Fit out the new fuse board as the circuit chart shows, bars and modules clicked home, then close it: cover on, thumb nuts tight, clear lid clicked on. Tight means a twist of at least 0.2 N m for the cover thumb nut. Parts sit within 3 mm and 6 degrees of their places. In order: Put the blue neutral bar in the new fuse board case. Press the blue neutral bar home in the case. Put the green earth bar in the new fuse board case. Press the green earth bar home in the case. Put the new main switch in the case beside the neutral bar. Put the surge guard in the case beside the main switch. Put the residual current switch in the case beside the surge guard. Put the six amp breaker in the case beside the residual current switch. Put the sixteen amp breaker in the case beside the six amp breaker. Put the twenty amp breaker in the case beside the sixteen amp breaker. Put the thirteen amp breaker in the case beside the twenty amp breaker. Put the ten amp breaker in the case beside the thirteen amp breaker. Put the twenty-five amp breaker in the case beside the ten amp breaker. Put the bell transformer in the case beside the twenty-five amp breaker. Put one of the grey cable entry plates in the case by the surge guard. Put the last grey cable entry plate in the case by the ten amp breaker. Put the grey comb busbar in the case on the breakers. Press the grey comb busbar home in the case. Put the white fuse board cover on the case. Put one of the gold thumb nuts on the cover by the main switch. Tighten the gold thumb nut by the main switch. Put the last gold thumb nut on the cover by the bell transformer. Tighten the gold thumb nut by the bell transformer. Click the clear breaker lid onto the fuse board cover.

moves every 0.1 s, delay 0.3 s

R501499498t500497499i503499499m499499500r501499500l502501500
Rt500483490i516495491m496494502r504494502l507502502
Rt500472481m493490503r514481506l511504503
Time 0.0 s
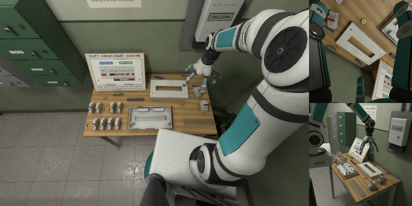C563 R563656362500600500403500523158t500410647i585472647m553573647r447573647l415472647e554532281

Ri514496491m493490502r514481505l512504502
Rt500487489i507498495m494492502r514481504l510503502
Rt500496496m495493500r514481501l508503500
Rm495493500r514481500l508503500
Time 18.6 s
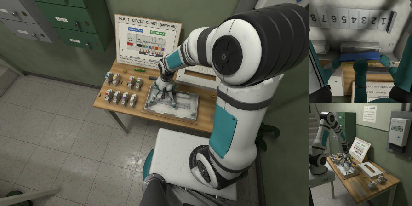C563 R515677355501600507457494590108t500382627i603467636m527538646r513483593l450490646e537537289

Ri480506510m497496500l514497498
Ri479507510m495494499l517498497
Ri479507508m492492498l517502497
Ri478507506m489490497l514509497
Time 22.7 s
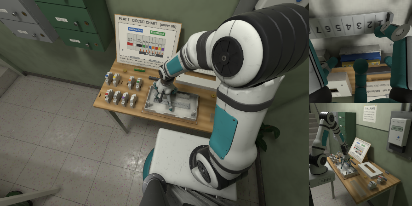C563 R515679354500599513470487594116t500382627i549484647m535548647r513483593l443484647e537536288

hold
R501490499
R504481498
R513478495497500500500
R522482492493500500500
R525490492492500500500
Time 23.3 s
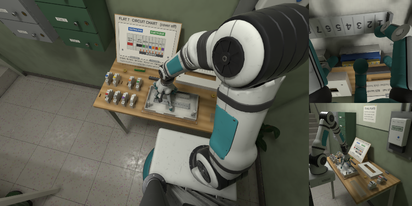C563 R515678354500599513470487594115t500382627i549484647m534547647r513483593l445483647e537536287

R523497492493500499500
R517503494495500499500
R510506496497500500500
R505507498498500500500
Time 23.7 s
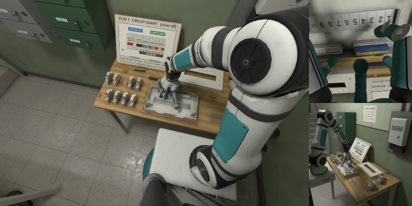C563 R522671351499600505469495595115t500382627i549484647m534547647r513483593l445482647e542533282

R502507499
R501507499
R501509498
R501510498m500501502
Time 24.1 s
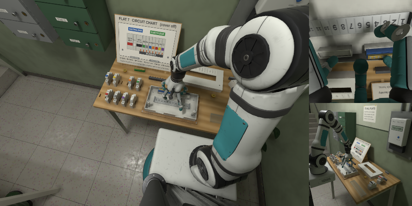C563 R527673350500600500469500595115t500382627i549484647m534547647r513483593l445483647e543534284

R501511498m500503503
Rm498501504
R502509497m496501504
Rm495501504
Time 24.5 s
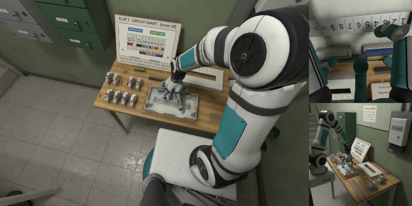C563 R527675351498600502469498595114t500382627i549484647m534545645r513483593l445482647e543534286

Rm495502503
Rm496504503
Rm497505503
R503508498m497506503
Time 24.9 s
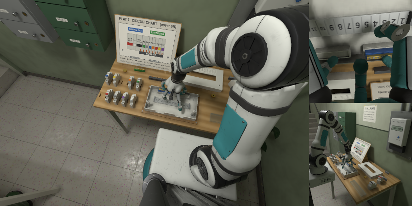C563 R526675351497600503469496595113t500382627i549484647m533544646r513483593l445483647e543534285

R503502498m498508503
R501495499m499509502
R498488502m500509501
R496483504m502502499
R496484504m502496498
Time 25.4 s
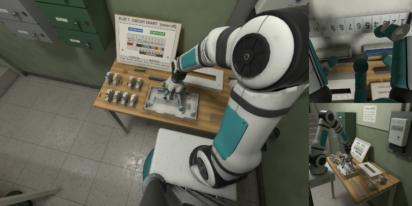C563 R527674350497600502469498595115t500382627i549484647m532547648r513483593l445482647e543534285

R497489502m501494498
R499494501m501495499
hold
hold
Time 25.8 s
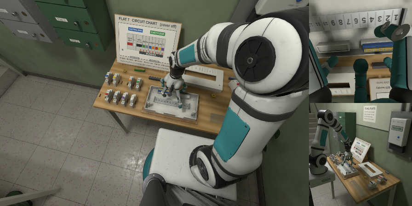C563 R525668351500600500469500595117t500382627i549484647m533550647r513483593l445483647e543533282

hold
Rt500505505i514495500
Rt500521516
Rt500526516
Rt500528514
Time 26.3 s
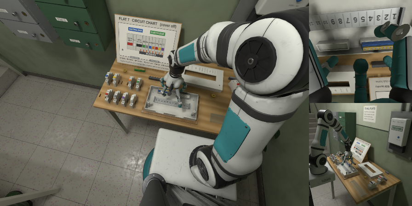C563 R525667352500600500469500595115t500382627i549484647m534547647r513483593l445482647e543533282

Rt500523507
Rt500520503
Rt500517501
Rt500514499
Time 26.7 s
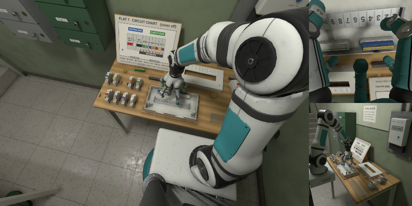C563 R525667352500600500469500595096t500411646i562480647m534547647r513483593l445483647e543533282

hold
hold
hold
R496492503
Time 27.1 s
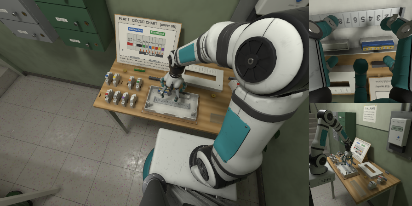C563 R525667352500600500469500595081t500432647i562480647m534547647r513483593l445482647e543533282

R490486510500499500500
R480489519500498500500
R472496527500498500500
R466501533500498500500
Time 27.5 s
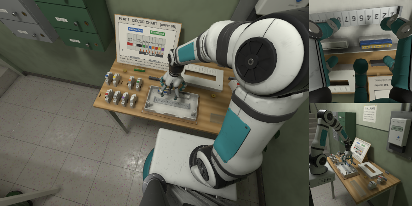C563 R524665353500600500469500595080t500435647i562480647m534547647r513483593l445482647e543533281

R464503536500498500500
R463503537501498500500
R463502536501498501500
R463502536501498501500
